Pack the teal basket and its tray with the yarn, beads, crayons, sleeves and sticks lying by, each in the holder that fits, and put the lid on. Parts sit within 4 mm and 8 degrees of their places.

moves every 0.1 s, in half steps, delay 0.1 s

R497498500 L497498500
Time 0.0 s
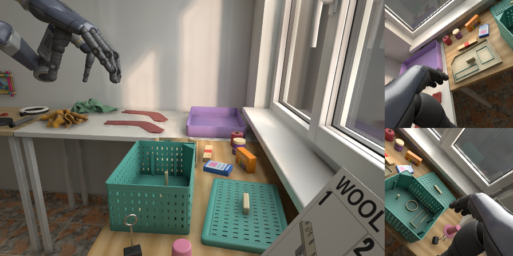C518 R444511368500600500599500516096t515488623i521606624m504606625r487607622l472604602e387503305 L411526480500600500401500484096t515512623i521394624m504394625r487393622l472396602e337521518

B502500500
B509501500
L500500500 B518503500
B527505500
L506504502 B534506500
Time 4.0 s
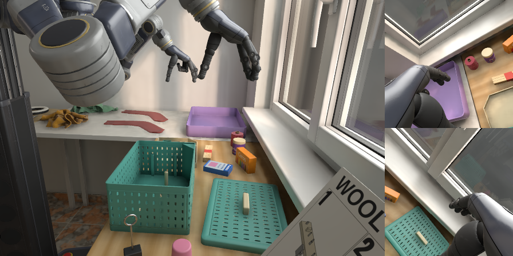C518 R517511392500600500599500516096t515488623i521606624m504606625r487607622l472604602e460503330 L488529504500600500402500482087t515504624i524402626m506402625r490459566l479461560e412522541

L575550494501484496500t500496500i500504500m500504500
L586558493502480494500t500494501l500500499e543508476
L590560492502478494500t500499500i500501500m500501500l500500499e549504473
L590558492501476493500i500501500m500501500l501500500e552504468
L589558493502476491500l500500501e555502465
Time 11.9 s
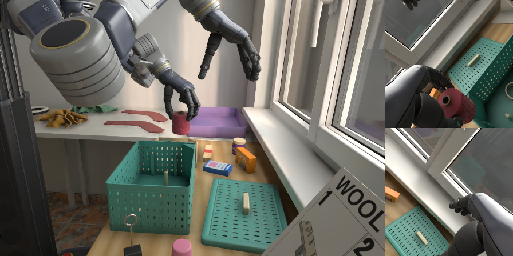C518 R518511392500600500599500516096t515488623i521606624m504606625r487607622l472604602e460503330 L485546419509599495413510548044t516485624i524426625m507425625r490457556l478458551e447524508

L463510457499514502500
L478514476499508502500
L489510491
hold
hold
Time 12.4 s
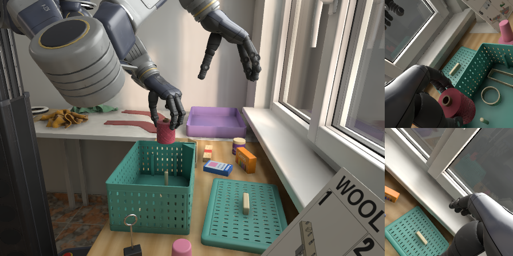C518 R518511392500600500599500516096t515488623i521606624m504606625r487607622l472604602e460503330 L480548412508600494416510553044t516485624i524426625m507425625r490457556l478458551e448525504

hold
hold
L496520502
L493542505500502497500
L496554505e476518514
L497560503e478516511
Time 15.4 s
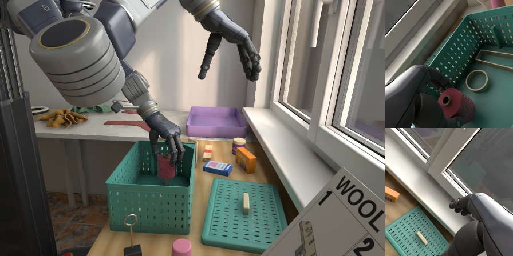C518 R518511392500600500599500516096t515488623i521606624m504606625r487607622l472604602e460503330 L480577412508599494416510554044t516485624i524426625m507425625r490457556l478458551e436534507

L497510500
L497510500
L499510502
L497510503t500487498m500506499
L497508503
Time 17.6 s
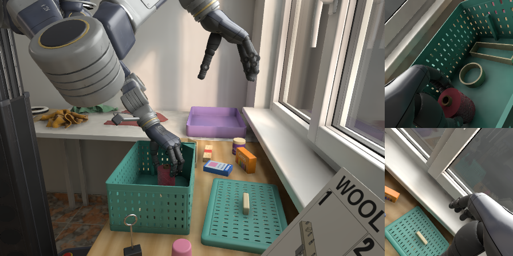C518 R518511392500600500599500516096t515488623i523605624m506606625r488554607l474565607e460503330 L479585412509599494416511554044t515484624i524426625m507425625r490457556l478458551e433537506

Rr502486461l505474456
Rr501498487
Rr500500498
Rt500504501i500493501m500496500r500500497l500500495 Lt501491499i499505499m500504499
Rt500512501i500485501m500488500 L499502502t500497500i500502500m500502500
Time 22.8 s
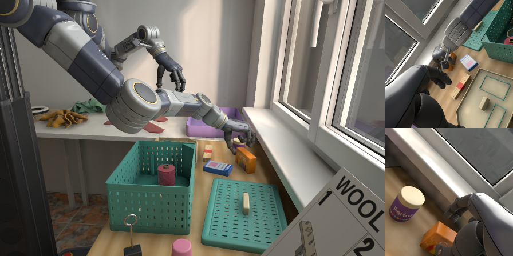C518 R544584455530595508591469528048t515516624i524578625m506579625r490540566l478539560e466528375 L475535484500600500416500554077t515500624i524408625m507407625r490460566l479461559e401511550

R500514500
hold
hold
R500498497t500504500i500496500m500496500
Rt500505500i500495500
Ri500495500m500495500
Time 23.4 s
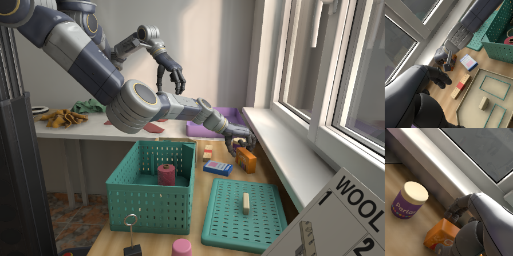C518 R544585455530595508591469527041t515519624i524575625m506575625r490540566l478539560e465528376 L475535484500600500416500554077t515500624i524408625m507407625r490460566l479461559e401511550

Rt500504500i500495500m500496500
Rt500503500i500495500m500496500
Rt500503500i500495500m500496500
Rt500503500i500495500m500496500
Rt500504500i500495500m500496500
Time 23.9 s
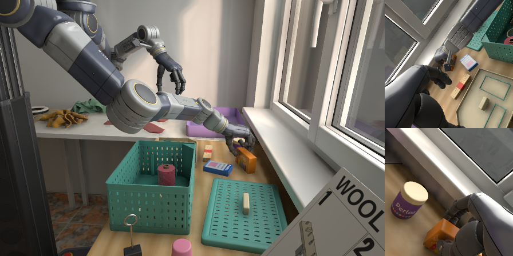C518 R544585455530595508591469528030t515523624i524568626m506569625r490540566l478539560e465528376 L475535484500600500416500554077t515500624i524408625m507407625r490460566l479461559e401511550

Rt500501500i500499500m500496500
Rt500499500m500498500
Rt500506499i499496499m500498499r500500499l501500499
Rt501514497i499492498m500496498r500500497l501500497
R496500499t502519495i499490497m500493497
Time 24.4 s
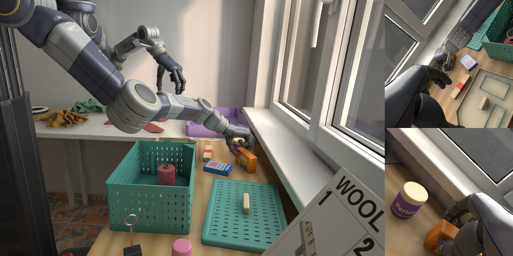C518 R544585455530595508591469528028t515524624i524566625m506567625r490540565l479539559e465528376 L475535484500600500416500554077t515500624i524408625m507407625r490460566l479461559e401511550

R482498503t502517496r500500497l501500497
R470496509m499493498r500500497l501500497e495504496
R467498509t502517496i499491498r500500497e495504496
R471498507r500500497l500500498
R482498503r500500497l500500498
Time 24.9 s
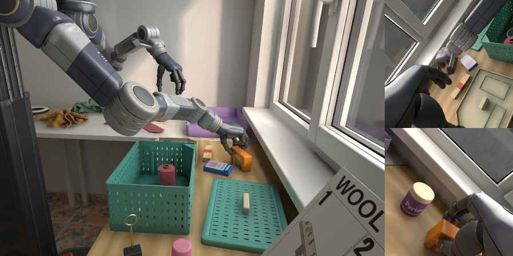C518 R538585457530595509591469528026t515525624i524566625m506567625r491540561l479539555e464530375 L475535484500600500416500554077t515500624i524408625m507407625r490460566l479461559e401511550

hold
R498498499r500501497l500501498
hold
Rt502513497i499493498m500495498
Rt501504499i500498499m500498499r500499501l500499501
Rt500499500i500501500m500501500
Rt500498500i500502500m500502500
Rt500497500i500503500m500504500
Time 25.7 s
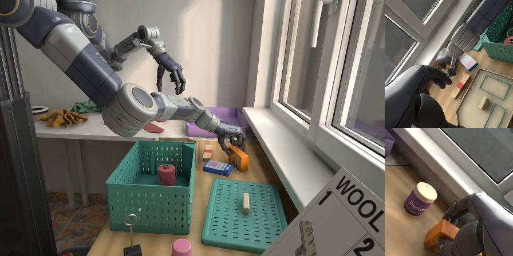C518 R537585457530595508591469528029t515523624i524567625m506568625r491540558l479539553e464530375 L475535484500600500416500554077t515500624i524408625m507407625r490460566l479461559e401511550

Rt500496500i500504500m500504500
Rt500489500i500513500m500512500r500500503l500500502
R498498499t500490500i500513500m500511500
Rm500509500r500499503l500501504
Rr500500502l500500503
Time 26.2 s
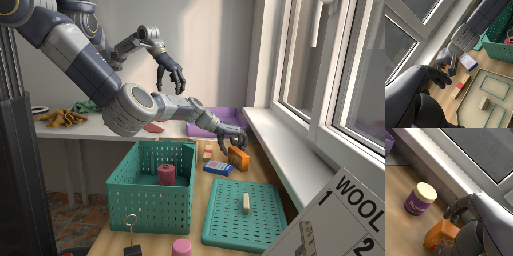C518 R537585457530595508591469528053t515513624i524580625m506581625r491540561l478539555e464530375 L475535484500600500416500554077t515500624i524408625m507407625r490460566l479461559e401511550

Rr500500502l500500504
Rr500500502l500500502
R497496497r499500502l501500502
R494484498
R494470495499500504500r500501502
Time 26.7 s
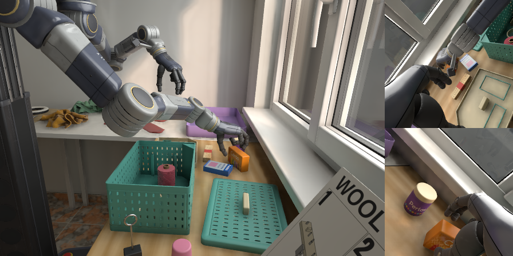C518 R537584457530595508591469528057t515511624i524582625m506583625r490539564l479539560e464530375 L475535484500600500416500554077t515500624i524408625m507407625r490460566l479461559e401511550

R500462490496500515500
R506464487494500523500r500501501
R510468485491500529500
R511474483490500531500
R511476483491500529500
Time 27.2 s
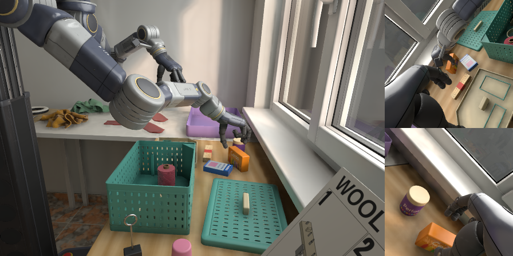C518 R538576454512599503595488529057t515511624i524582625m506583625r490540566l479539560e471522375 L475535484500600500416500554077t515500624i524408625m507407625r490460566l479461559e401511550

R510478485494500526500
R507484488496500517500e519470511
R505492488497500510500
R502496491498500506500
hold
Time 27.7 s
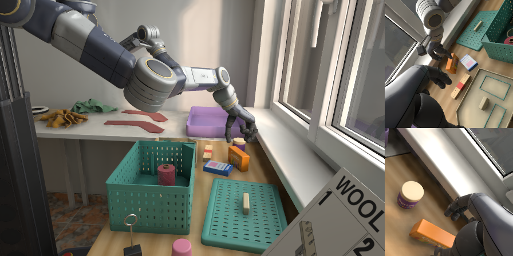C518 R540573451494600498596506529057t515511624i524582625m506583625r490540566l479539560e475516377 L475535484500600500416500554077t515500624i524408625m507407625r490460566l479461559e401511550

hold
hold
R500516500500494500500t500505500i499495500m500495500
R501532498500490500500
R500540497500492500500t500505500i500495500
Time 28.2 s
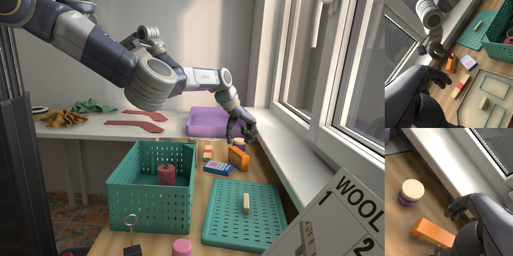C518 R540577451493600497594507533048t515515624i523578625m506579625r490540566l479539560e474516378 L475535484500600500416500554077t515500624i524408625m507407625r490460566l479461559e401511550

R498542499t500504500i500495500m500496500
R498538499501498498500t500504500i500495500m500496500
R498530499t500504500i500495500m500496500
R497516497t500504500i500495500m500496500
Rt500504500i500495500m500496500
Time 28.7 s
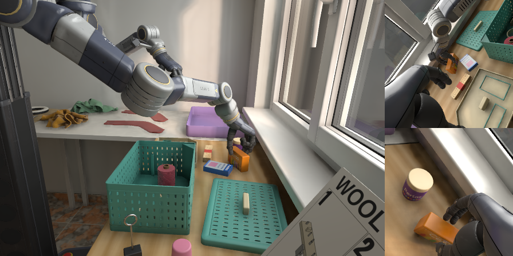C518 R540585451494600498594507534036t515520624i524570625m506573625r490540566l479539560e472519379 L475535484500600500416500554077t515500624i524408625m507407625r490460566l479461559e401511550

Rt500504500i500495500m500496500
R498498499t500504500i500495500m500496500
Rt500504500i500495500m500496500
Rt500504500i500501500m500496501
Rt500499500m500496501
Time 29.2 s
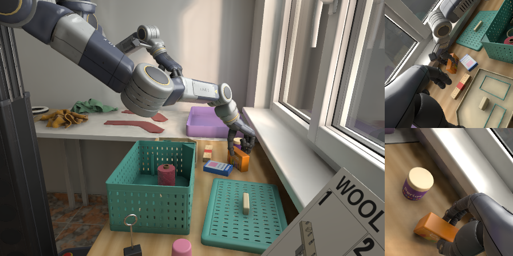C518 R540585451494600498594506534028t515524625i524566626m506567625r490540566l479539560e472519379 L475535484500600500416500554077t515500624i524408625m507407625r490460566l479461559e401511550

Rm500495500
R498492499t501507498i500495499m500498498l500500499
R498482499t501516497i499491499m500496498r500500497l500500497
R498468499t501521495i499490498m500494497
R498462496t501518495r500500497l501500497
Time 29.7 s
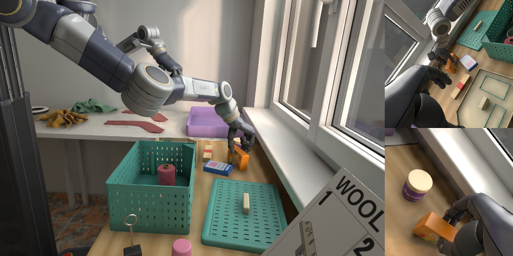C518 R540582451494600498594506534025t515526624i524566626m506566625r490540563l479539557e473519379 L475535484500600500416500554077t515500624i524408625m507407625r490460566l479461559e401511550

R497472497i499489497m499491497r500500497l501501497
hold
R498498499t502517496r500500497l500500498
Ri498490497m500492497r500500497l500500498
Rl501498500
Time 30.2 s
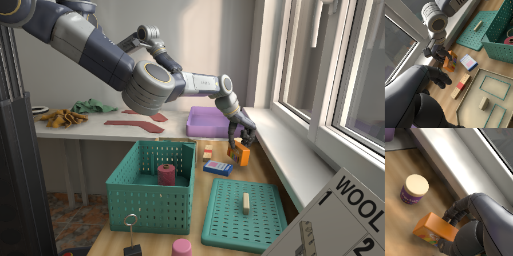C518 R540579451494600498594506534025t514525624i524565626m506566625r490540559l479540554e473518378 L475535484500600500416500554077t515500624i524408625m507407625r490460566l479461559e401511550

hold
Rt502518495
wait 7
R487482497500492500500e506492487
R471466497500480500500
R454456496500464500500
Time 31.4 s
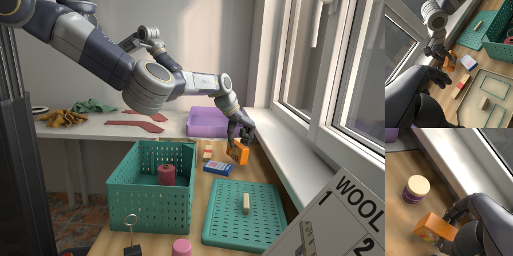C518 R537574451494600497590506544025t514525624i524565626m506566625r491540559l480538554e474517374 L475535484500600500416500554077t515500624i524408625m507407625r490460566l479461559e401512550

R440454497500452500500
R434454495500446500500
R436458496500444500500e495492456
R437462497500444500500e497488463
R439462496500444500500e499488470
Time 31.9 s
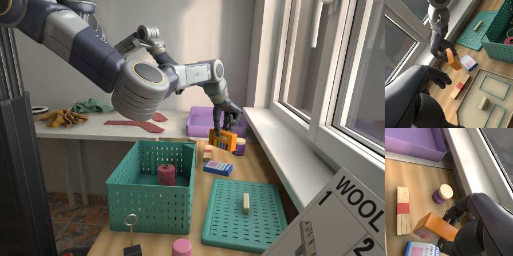C518 R520563450497600495557506582025t514525624i524565626m506566625r491540559l480538554e472517362 L475535484500600500416500554077t515500624i524408625m507407625r490460566l479461559e401511550

R439462496500444500500e499490476
R437462497502444501500e501490480
R437462497502444501500e503488487
R436460496500444500500e505486491
R436462496500448500500e505486494
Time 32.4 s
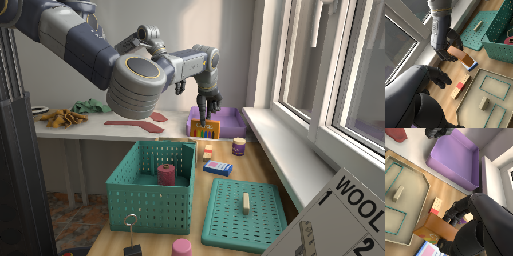C518 R505554449501600495513505599025t514525624i524565626m506566625r491540559l480538554e472514356 L475535484500600500416500554077t515500624i524408625m507407625r490460566l479461559e401511550

R440464497502456501500
R453470497502466501500
R464480496499478502500
R480490496499490502500
R493496499
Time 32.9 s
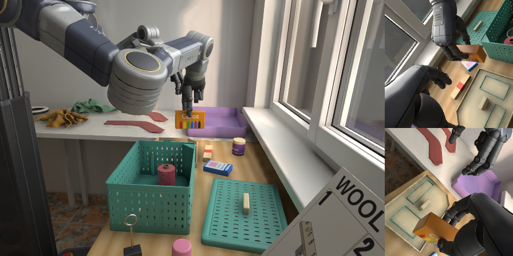C518 R494548449502600495486505599025t514525624i524565626m506566625r491540559l480538554e472512356 L475535484500600500416500554077t515500624i524408625m507407625r490460566l479461559e401511550

R498498499500500500500
hold
B500499499
B497493495
B492482488
B486469480
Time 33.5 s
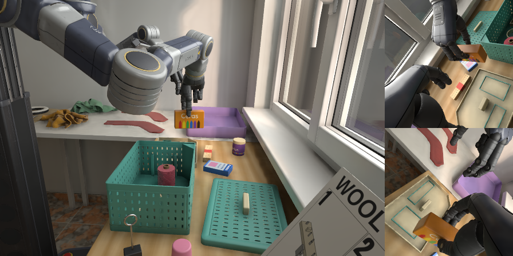C518 R494548447501600495487506599025t514525624i524565626m506566625r491540559l480538554e470512351 L475536482500600499416501555077t515500624i524408625m507407625r490460566l479461559e402511546

B481457473
B477449467
B475446464
B475446464
B477448467
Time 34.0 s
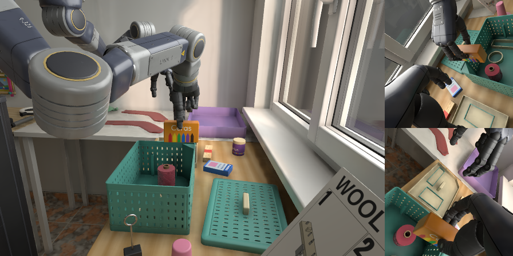C518 R487548405501600495498505600025t514525624i524565626m506566625r491540559l480538554e451512312 L472535442500600500423500564077t515500624i524408625m507407625r490460566l479461559e408511515

B479454470
B483464476
B489475483
B495488492
hold
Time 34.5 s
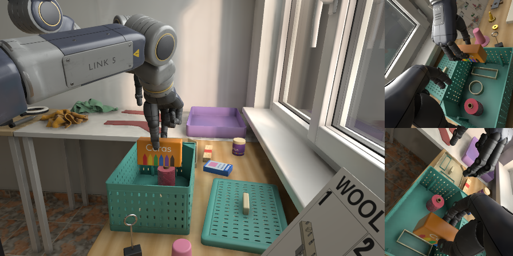C518 R478548374501600495507504600025t514525624i524565626m506566625r491540559l480538554e437512289 L467535412500600500429500571077t515500624i524408625m507407625r490460566l479461559e409511494

L502502510
hold
hold
hold
hold
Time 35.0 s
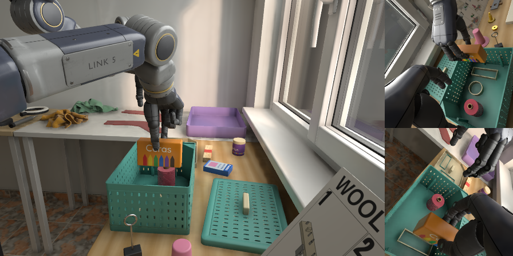C518 R478548376501600495507505600025t514525624i524565626m506566625r491540559l480538554e437512290 L467535414500600500429500571077t515500624i524408625m507407625r490460566l479461559e409511494

hold
hold
R502518501500498500500
R500540500
R498554499
